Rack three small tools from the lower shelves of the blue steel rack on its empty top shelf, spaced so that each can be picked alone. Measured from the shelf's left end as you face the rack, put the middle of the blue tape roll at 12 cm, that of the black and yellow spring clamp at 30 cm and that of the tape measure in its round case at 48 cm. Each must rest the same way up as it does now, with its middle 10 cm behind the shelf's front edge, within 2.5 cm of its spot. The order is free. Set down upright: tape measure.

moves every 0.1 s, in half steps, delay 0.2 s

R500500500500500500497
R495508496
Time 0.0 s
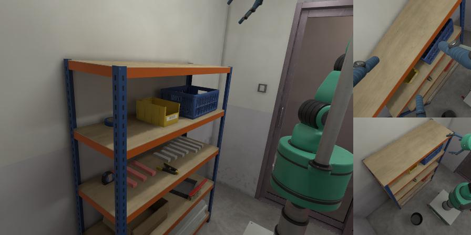C517 R573445530458566562581496559128e726428504

R484522491499500502491
R468544483496502505500
R454564475497502508493
R444578468497502508500
R439584464494502508493
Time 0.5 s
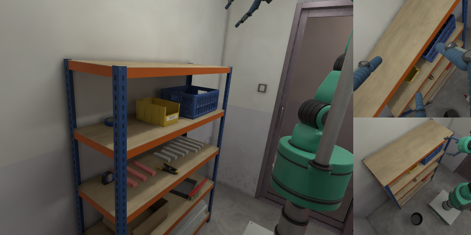C517 R568453527457566562582499558112e723427505

R438586463493502510500
R438588463493502510493
R439588464494502508500
R438588463496502509493
R437588464494502511500
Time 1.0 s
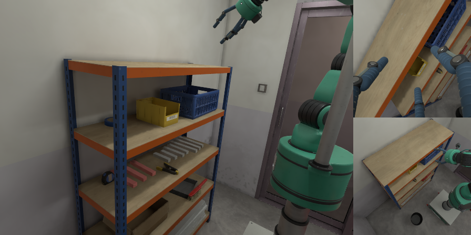C517 R552476517454565560583508555099e709425504

R439588464493500510493
R438588463493500510500
R438588463493502510493
R438588463493502510500
R437588464493502510493
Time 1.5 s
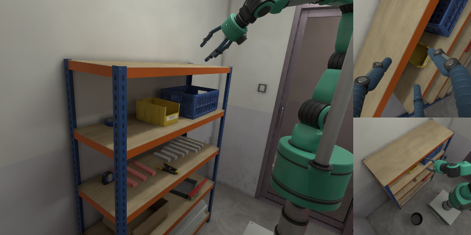C517 R535499508450564558583517552079e692425500

R437588464494500508500
R435588466496500509494
R434586467494500511500
R432586473494502511494
R427584480494502511500
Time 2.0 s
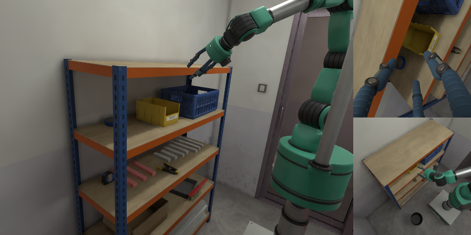C517 R519522499446563556583526549066e671427493

R424582485496500509495
R421580495497500510500
R416578501499500512497
R414576510499500512500
R412570516500500510497
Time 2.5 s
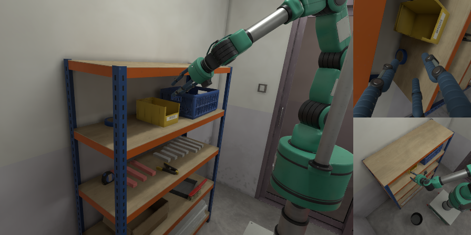C517 R499544496443560555581535547052e647435486

R412562526502498511500
R409558534503498512500
R408554541503500512500
R408550548504500511500
R408544555506498509500
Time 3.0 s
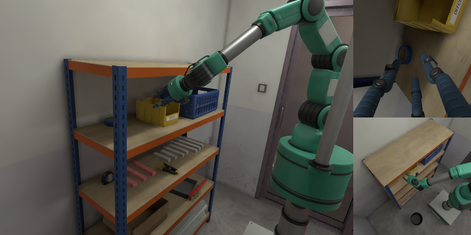C517 R473562503438554557578541546049e623447484

R410538559507498510500
R411534563507498510500
R412532566507498510500
R411528571509500512500
R412528569510500510500
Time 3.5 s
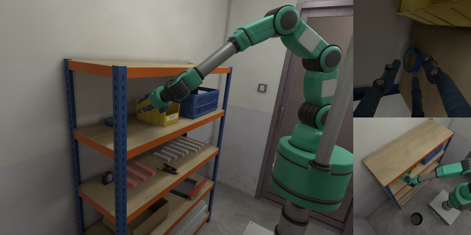C517 R453572517434547559575544549049e603461487

R413530565508498509500
R420528562508498509500
R434520553506498509500
R451514538505500506500
R473502522504500505500
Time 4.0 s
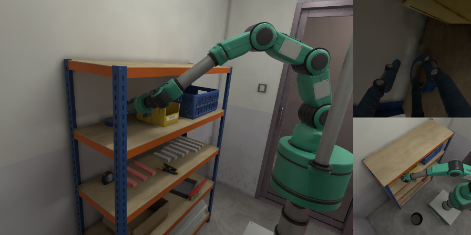C517 R431581534431539562572546552049e587477492

hold
R498496503
R500496503
hold
hold
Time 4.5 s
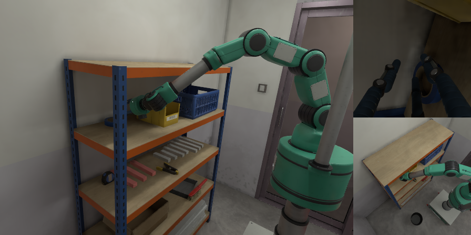C517 R428581536431537562571547552049e584480493

hold
R502496501
hold
hold
hold
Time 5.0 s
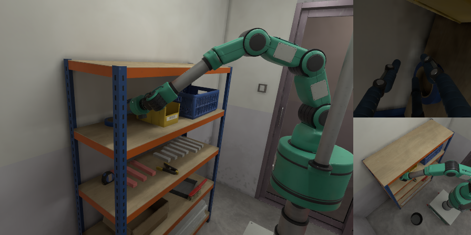C517 R428580536431537562571547552049e584480494

R497502500
R492506507
R486516512
R479528517
R475536519
R478536516
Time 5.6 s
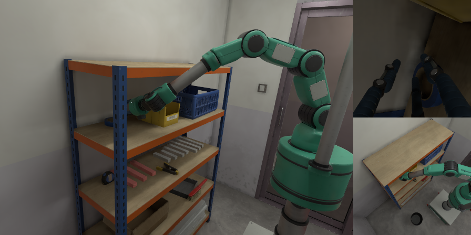C517 R426584538431537562572546552049e582483494

R486536512
R492528507
R494524505
R496512502
R500504500
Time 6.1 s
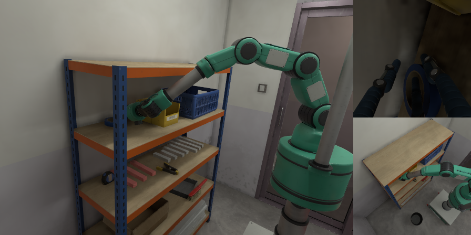C517 R422592541431537562572547552049e577490496

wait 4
R500502500
hold
R500504500
hold
hold
R500502500501500498465
hold
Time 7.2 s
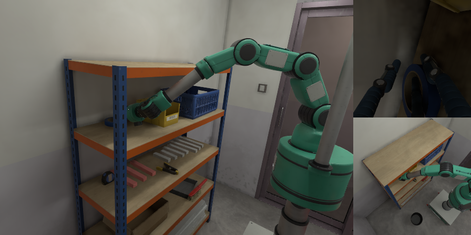C517 R422593541431537562571547552049e577491496

hold
hold
hold
R500498500
hold
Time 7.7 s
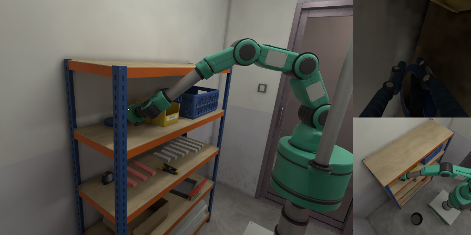C517 R422593541431537562572546552024e577491496

hold
R501494498
R504480498
R512466491
R521456483
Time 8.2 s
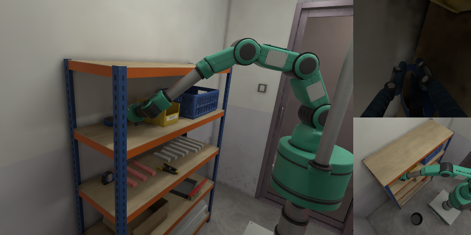C517 R422591541431537562572546552023e577490496

R524458478
R523470480500500500500
R515480487
hold
R501496498500500500504
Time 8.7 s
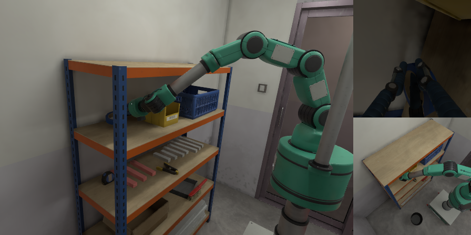C517 R427583536431537562571546553021e583482494

hold
hold
hold
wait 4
R511492486
R523482470
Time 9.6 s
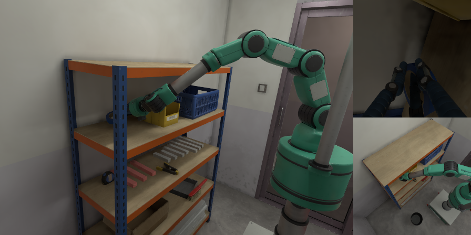C517 R427583536431537562571546553021e583482494

R541470446
R553464430
R561458420
R563454414
R564454413
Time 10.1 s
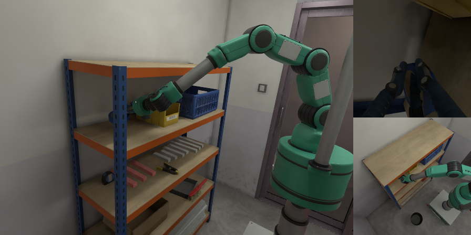C517 R436577524430537561571546553021e592473487

R565454414
R565454414500502500500
R564454413
R564454413
R565452414
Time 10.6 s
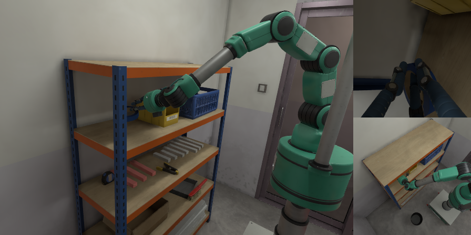C517 R453565502430536562571546553021e606462478

R567448418497502500500
R568444421
R567438428497502500500
R568432434496502499500
R569426442493502500500
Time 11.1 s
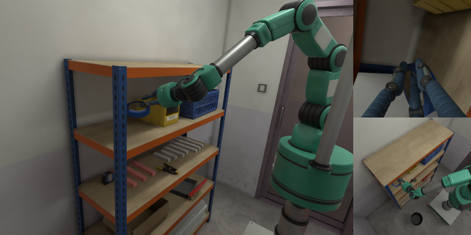C517 R470552480430537562571547552021e622452472

R569418449493504500500
R567412465493504500500
R563404477490504500500
R561400496489504502500
R554394511487506500500
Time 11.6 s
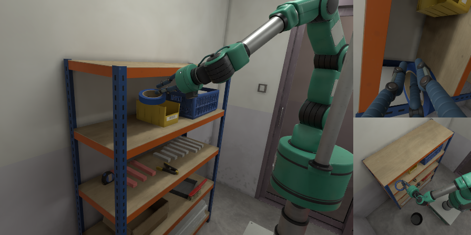C517 R489530467431540560572551548021e640440475

R543396526487506500500
R529394537487508500500
R504402548487508500500
R470412553487506500500
R433436555489504502500
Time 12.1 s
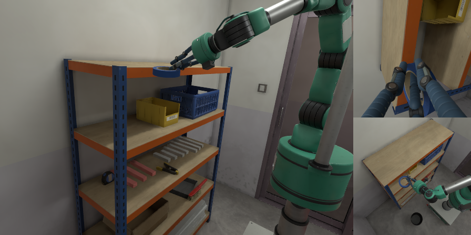C517 R499506473434546559573555539021e657432484

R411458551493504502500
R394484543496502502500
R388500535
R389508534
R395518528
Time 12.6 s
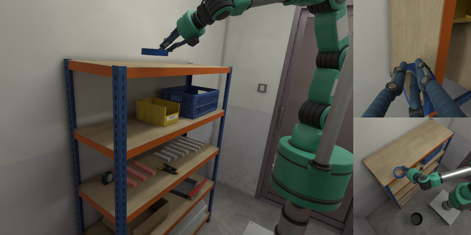C517 R476494487436551558575558532021e642433483

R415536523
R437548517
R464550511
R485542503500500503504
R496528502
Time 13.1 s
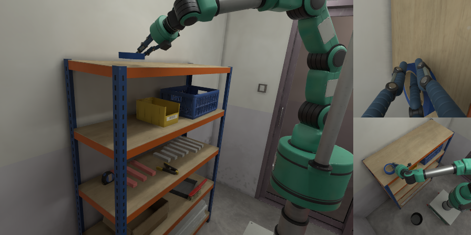C517 R457502492436551558575558532016e625441482

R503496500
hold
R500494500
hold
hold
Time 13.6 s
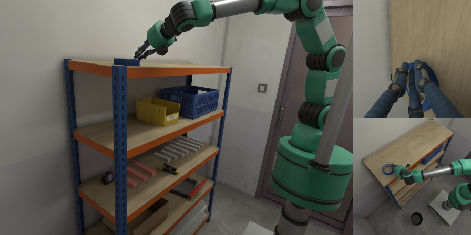C517 R456503492435550558574559532015e624441482

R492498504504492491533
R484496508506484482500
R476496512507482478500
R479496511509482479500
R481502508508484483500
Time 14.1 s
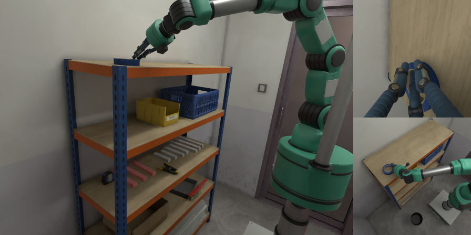C517 R453503494436555554577550540019e622441483

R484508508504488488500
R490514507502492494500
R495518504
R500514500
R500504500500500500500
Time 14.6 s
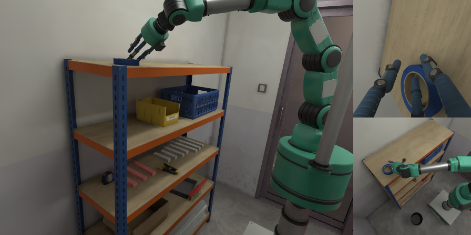C517 R449506496437559550577540550047e619441484

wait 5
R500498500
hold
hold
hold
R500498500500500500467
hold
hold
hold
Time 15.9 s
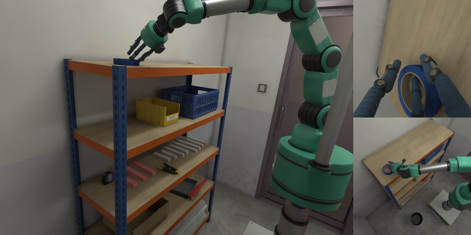C517 R449506496437559550577540550047e619442484

hold
hold
R506496499
R510492497
R514492495
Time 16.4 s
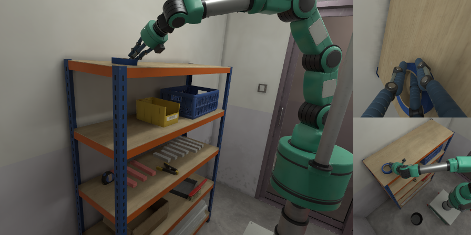C517 R449506496437559550577540550022e619441484

R514500495
R512506497
hold
hold
hold
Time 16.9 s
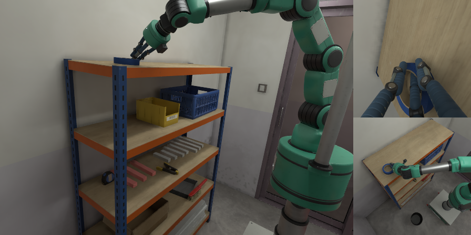C517 R452506495437559550577540550022e622440484

hold
hold
R505500496
R510504493500500500522
R509504494
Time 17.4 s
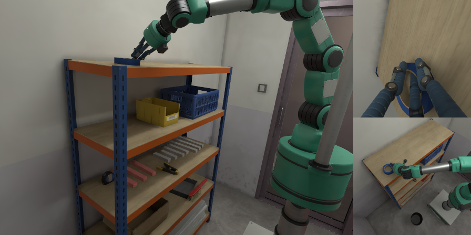C517 R452506494437559550577540550022e622440484

hold
hold
R500500500
hold
R500496500
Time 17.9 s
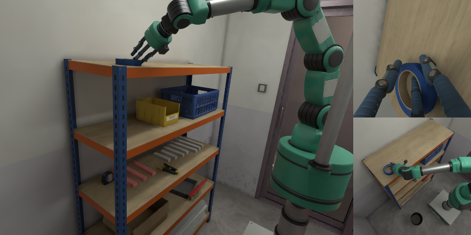C517 R454507494437559550577540550044e623440484

R504482498
R509462494
R527440491
R546430490500500500503
R576448490498500499500
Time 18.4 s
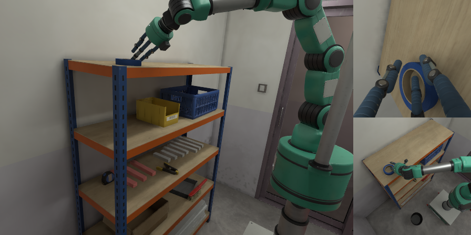C517 R456500493437559550577540550044e626438484

R602478492498500499506
R612506495500500497500
R614518499498500496506
R612534502
R605546504498500496503
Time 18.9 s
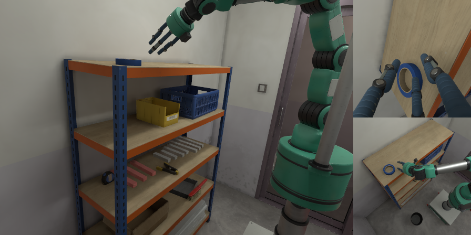C517 R483496491437560549577540550053e649430488

R598560507
R590572511498500496503
R577586514
R565594517498500496500
R552602517
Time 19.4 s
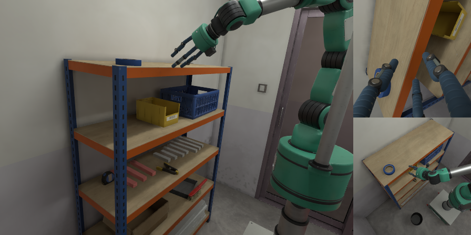C517 R507513493437561548577540550059e668428492

R543604520498500496504
R533608520
R524610521
R517612523
R517610523500500497504
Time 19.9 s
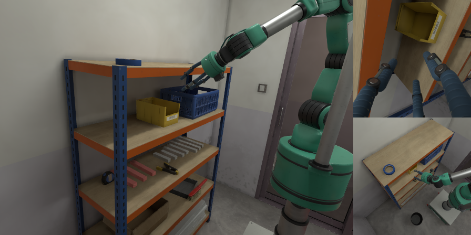C517 R515538498438562548577539550063e669431493

R516610522
R514612521498500499500
R513612523498500499500
R513610523498498499504
R514610521498498499500
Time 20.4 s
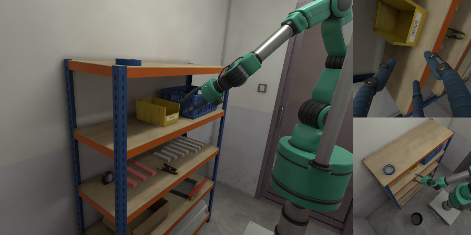C517 R519568504439563547578538550067e659438491

R516610522
R515610524498500499500
R513610523498500499504
R514612521
R516612522498498499500
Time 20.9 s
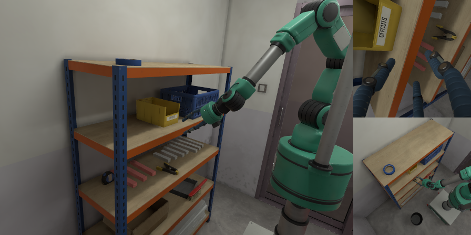C517 R523600510440565546578538549075e647450490

R516612522
R513608523498498499504
R509610527
R503608532
R497606540
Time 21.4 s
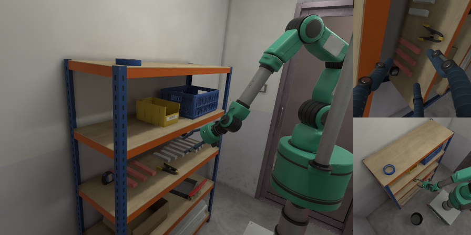C517 R526629517440566545578537550079e634467491

R489600547
R480596555
R470590563498498499503
R459580570
R455570576
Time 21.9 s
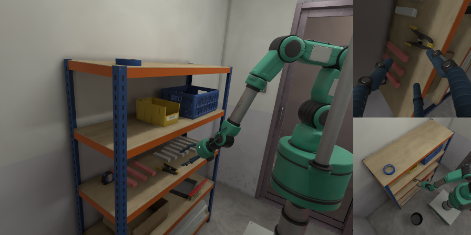C517 R521655531440567545578537550079e621488496

R451558574
R451546571
R458528556
R470516540e475522523
R484506521e480508513
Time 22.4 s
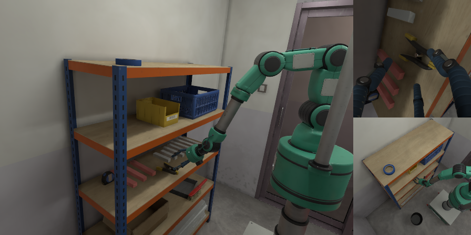C517 R511667546440567544578537550082e611503506

hold
hold
hold
R485512506
R473524515
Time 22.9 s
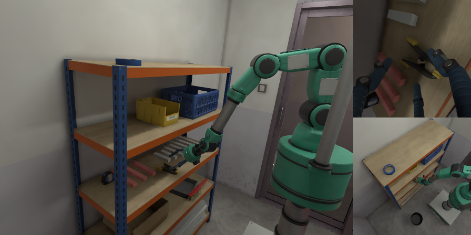C517 R508668549440567544578537550082e608504508

R467538520
R467540520
R475538516
R480530513
R492516507
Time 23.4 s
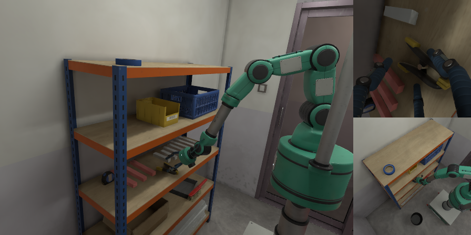C517 R501677553440567544578537550082e602514511

hold
hold
hold
R500500500500500500463
hold
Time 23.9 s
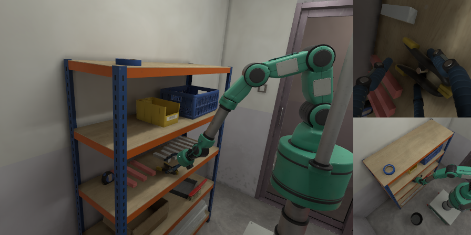C517 R500680554440567544578537550082e600516512

hold
hold
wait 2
R500496500
R502484497
R506470495
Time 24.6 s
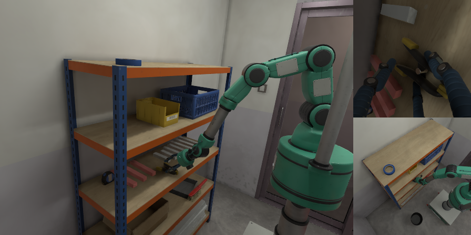C517 R500680554440567544578537550068e600516512

R517462488
R525460481
R527466481
R521476486
R510488493
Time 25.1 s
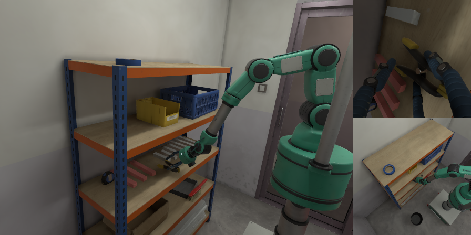C517 R505671551440566544578537550068e605508509

hold
hold
R500500500
R504498498
R516494489
